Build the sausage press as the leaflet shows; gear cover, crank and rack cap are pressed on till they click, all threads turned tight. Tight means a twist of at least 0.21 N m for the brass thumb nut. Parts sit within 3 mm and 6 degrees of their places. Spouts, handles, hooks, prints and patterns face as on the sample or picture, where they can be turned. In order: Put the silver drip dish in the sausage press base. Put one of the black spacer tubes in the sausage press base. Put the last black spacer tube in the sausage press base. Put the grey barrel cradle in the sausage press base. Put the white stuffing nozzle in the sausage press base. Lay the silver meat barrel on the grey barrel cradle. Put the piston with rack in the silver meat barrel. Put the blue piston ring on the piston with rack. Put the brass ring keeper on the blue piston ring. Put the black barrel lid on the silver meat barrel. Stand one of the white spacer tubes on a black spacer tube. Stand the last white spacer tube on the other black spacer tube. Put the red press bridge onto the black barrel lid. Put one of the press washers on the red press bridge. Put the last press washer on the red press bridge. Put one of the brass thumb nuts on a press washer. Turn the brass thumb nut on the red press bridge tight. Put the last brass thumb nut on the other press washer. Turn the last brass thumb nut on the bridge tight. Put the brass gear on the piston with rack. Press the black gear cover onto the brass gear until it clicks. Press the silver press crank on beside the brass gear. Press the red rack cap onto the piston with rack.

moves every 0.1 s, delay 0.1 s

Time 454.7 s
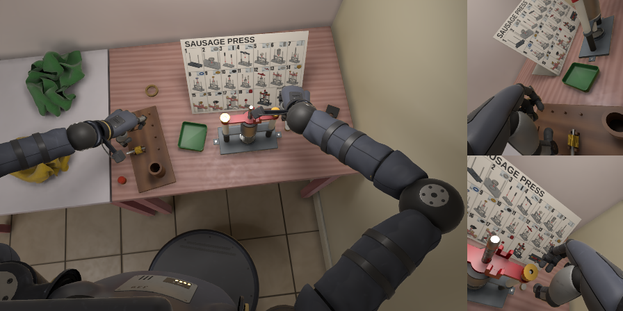C574 R533721348500600500507500600028t515525624i524568625m506568625r490540566l478539560e578638268 L418743336500600500439500421021t517478607i517429608m507456574r490460566l478461559e342660278

R471499505m500501500 L500500499
R472498497t512506500i500501500 L500498500
R480499478t513514500 L498501501
R498501470t505508499
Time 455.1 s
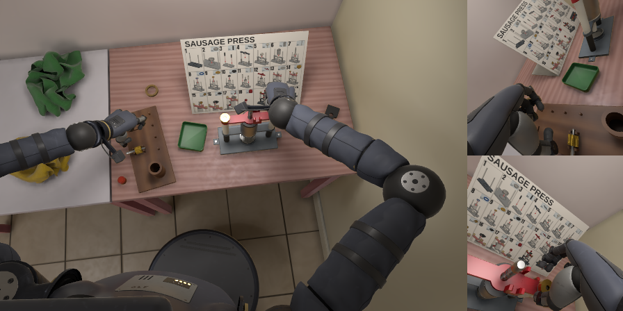C574 R522720349500600500507500600034t513519625i524568625m506569625r490540566l478539560e572638273 L418743335500600500439500421021t517478607i517429608m507456574r490460566l478461559e341660278

R521500483t500502500e517497483
R535499493t498499500e518496481
R542501492e520496477
R531503500m499489498 L503500500
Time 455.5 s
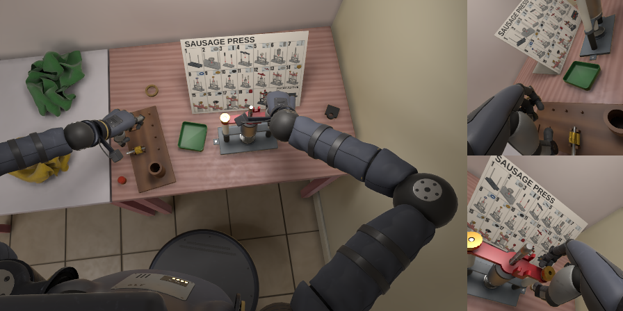C574 R526720342500600500506500600033t516526624i524571626m507578627r490540566l478539560e579637267 L417743336500600500439500420021t517478607i517429608m507456574r490460566l478461559e341660278

R512503522i497488498
R492499531i499493499m500499500 L501498499
R477500518i500499500m500501500 L498501500
R472501506e485499515
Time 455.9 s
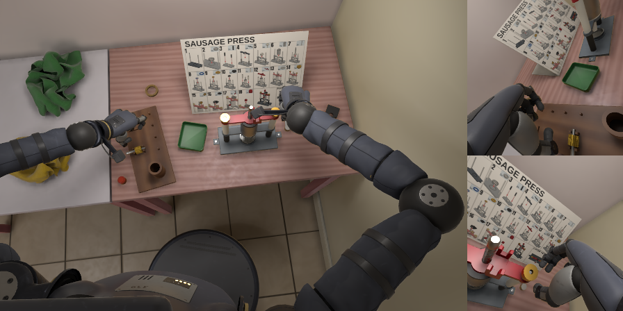C574 R533721348500600500507500600028t516525624i523568625m506568625r490540566l478539560e578638268 L418743336500600500439500421021t517478607i517429608m507456574r490460566l478461559e341660278

R470500506
R472499497t512506501 L499499499
R480498478t513514500
R499501470t505508499
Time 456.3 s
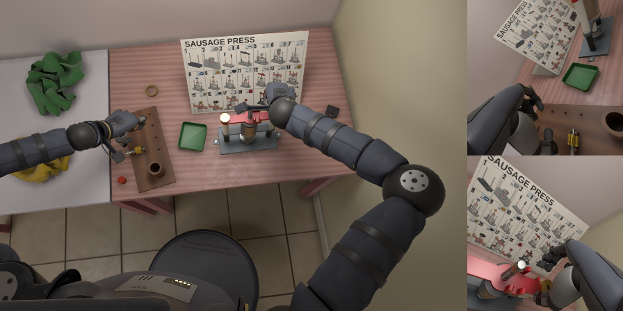C574 R521721348500600500507500600032t515522625i524568625m506569625r490540566l478539560e573638272 L418743336500600500439500421021t517478607i517429608m507456574r490460566l478461559e341660278

R521500482t500502500
R535500493t498499500e517495482 L503498499
R542501493
R526503496m498489498 L503500500
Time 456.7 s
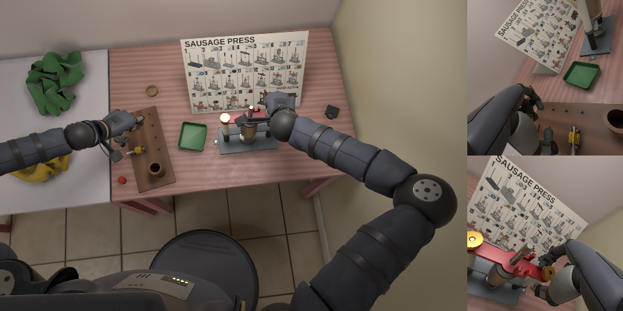C574 R525720342500600501506499600034t517526624i524571626m508579627r490540566l478539560e578637267 L417743336500600500439500420021t517478607i517429608m507456574r490460566l478461559e341660278

R497503508t499499500i497489499
R479500515i499490499m500499500
R481500511i500492499m500501500 L497500500
hold
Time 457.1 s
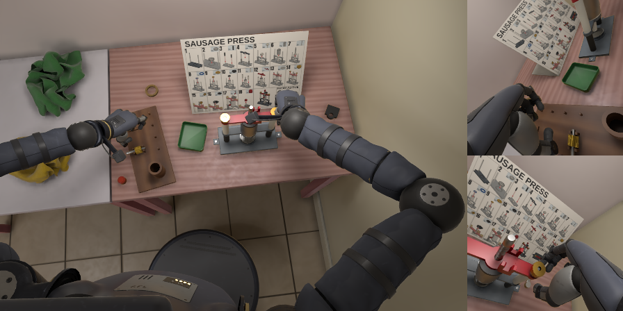C574 R529721344500600500507500600030t515525624i523571626m506568625r490540566l478539560e578638267 L419743336500600500439500421021t517478607i517429608m507456574r490460566l478461559e342660279

Ri500499499
Ri500503500
hold
R500500501
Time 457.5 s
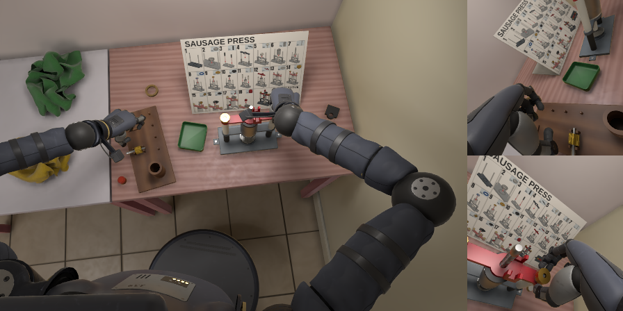C574 R527721345500600500507500600028t515524624i524566625m506569625r490540566l478539560e577638269 L418743336500600500439500421021t517478607i517429608m507456574r490460566l478461559e341660278

hold
hold
hold
hold
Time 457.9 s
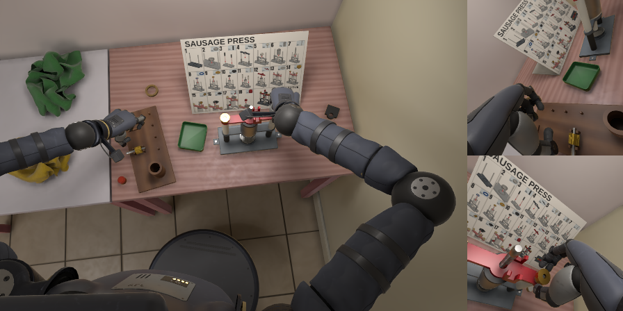C574 R527721345500600500507500600029t515524624i524568625m506569625r490540566l478539560e577638269 L417743336500600500439500421021t517478607i517429608m507456574r490460566l478461559e341660278

R512500509
R518500517
R505499512e496498504
R485499503t501505499e491498509
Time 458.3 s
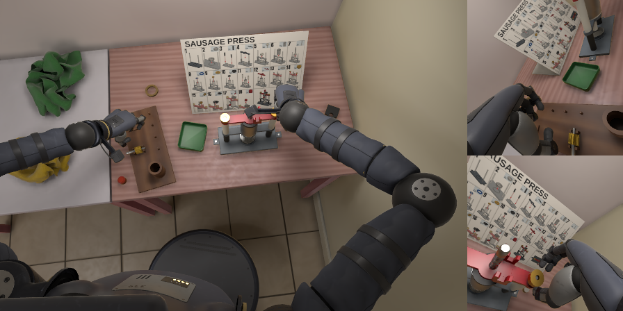C574 R531721349500600500507500600032t514521625i524568625m506569625r490540566l478539560e576638269 L418743336500600500439500421021t517478607i517429608m507456574r490460566l478461559e341660278

R473499503e486498513
R469499504t508506500
R473498487t514510500
R485498471t514517499 L497501502
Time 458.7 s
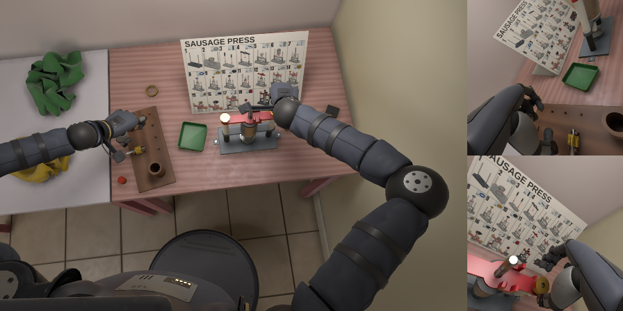C574 R525721349500600499507501600041t506513624i523568625m506569625r490540566l478539560e573638273 L419743335500600500439500421021t517478607i517429608m507456574r490460566l478461559e341660278

R509501475t503506499
R529500489t498499500e517497482
R539501494e518495480
R537502494m498490498 L502499500
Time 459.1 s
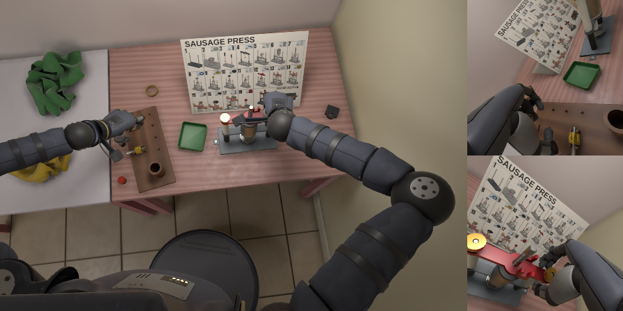C574 R526720342500600501506499600033t517527624i525572626m507578627r490540566l478539560e579637266 L417743336500600500439500420021t517478607i517429608m507456574r490460566l478461559e341660278

R522503510t499498501m499491498
R501502530i498490499m500498500
R483499527i500498500m500501500
R473500511e484498516
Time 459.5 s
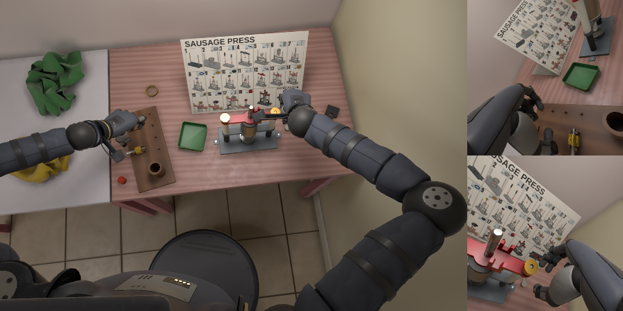C574 R533721348500600500507500600028t515524625i523568625m506567625r490540566l478539560e576638269 L418743336500600500439500421021t517478607i517429608m507456574r490460566l478461559e341660278

R472500504
R471499503t509504500i500501500
R475498487t515510500 L498499499
R487499471t511515498
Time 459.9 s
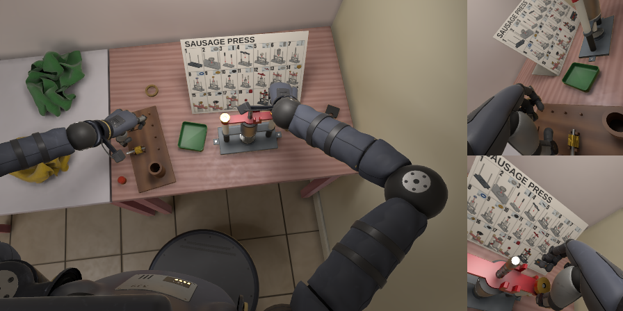C574 R524721349500600499507501600040t508514625i524568625m506569625r490540566l478539560e572637273 L419743336500600500439500421021t517478607i517429608m507456574r490460566l478461559e341661278

R509501475t503505499e518497483
R529500490t498500500e517496483 L502500500
R539500494e518496480
R539503493m498491498e518498479 L503500499
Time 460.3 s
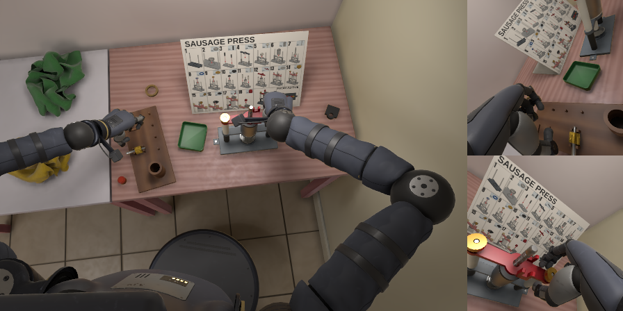C574 R524720342500600500506500600031t518527624i524569625m508577627r490540566l478539560e577637268 L417743336500600500439500420021t517478607i517429608m507456574r490460566l478461559e341660278

R523503510t499499500i498492499m499491498e502499497
R501500530i498489498m500498499e484500518
R483499527i500497500m501500500e480500522
R474500511i500500501
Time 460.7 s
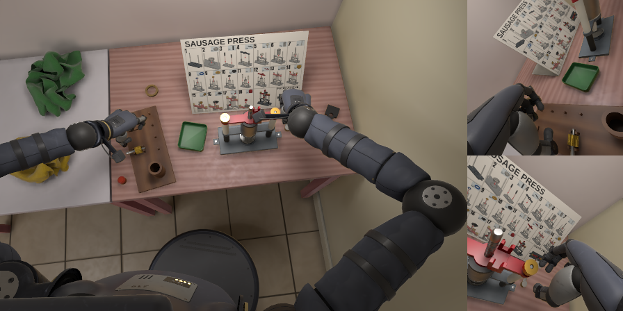C574 R534721346500600500507500600028t515525624i524569625m506567625r490540566l478539560e578637267 L418743335500600500439500421021t517478607i517429608m507456574r490460566l478461559e341661278

R472501504i500501500
R471500503t509503501i500501500m500501500
R475499488t515510501 L498500500
R487499472t512515499e508498492
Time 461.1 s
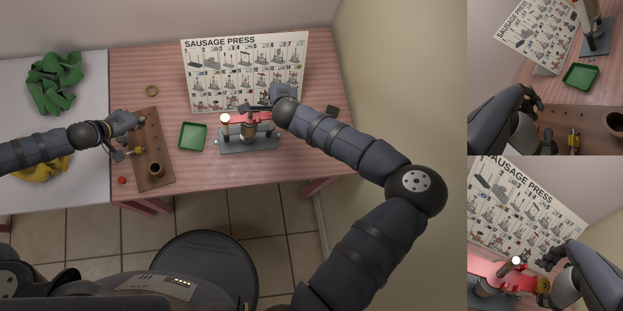C574 R524722349500600499507501600040t508514625i523568625m507568625r490540566l478539560e572637273 L419743336500600500439500421021t517478607i517429608m507456574r490460566l478461559e341660278

R509500475t503505499 L498501501
R529499489t498500500
R539500494 L503498499
R539502494t497498500m498490498
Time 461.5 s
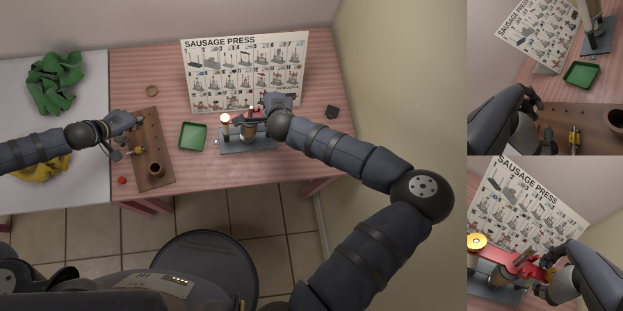C574 R526721342500600500506500600033t517526624i524571626m508578627r490540566l478539560e579637266 L417743336500600500439500420021t517478607i517429608m507456574r490460566l478461559e341661278

R523503511i498492499m498490498e501497499 L503499499
R502501530i498489498m499497500e483496519
R484499526i499497499m500501500
R474501510 L496502501
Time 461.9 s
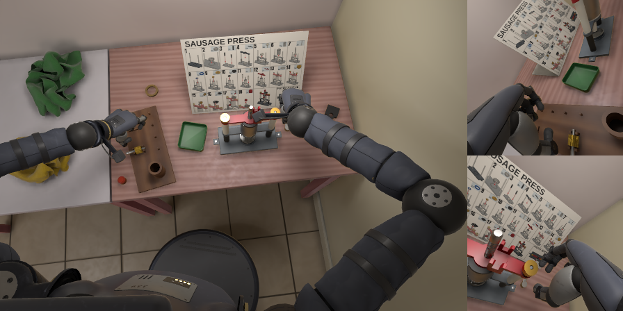C574 R534721347500600500507500600028t515525624i524568625m506567625r490540566l478539560e578636267 L419742336500600500439500421021t517478607i517429608m507456574r490460566l478461559e341660278

R472500505i500501500
R470499503t510502501 L500499499
R473498486t518506501
R481497470t521513501e508497492 L496502501
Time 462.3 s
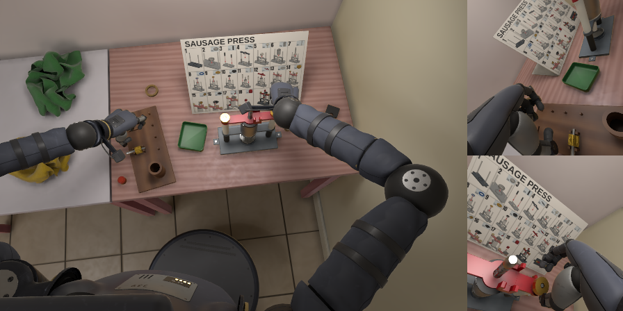C574 R524722349500600499507501600039t506514624i523568625m506569625r490540566l478539560e572637273 L419742336500600500439500421021t517478607i517429608m507456574r490460566l478461559e341660278

R506500476t507507499
R528500491t499501500 L501499499
R540500494t496499500
R544502493m498495499 L505499500
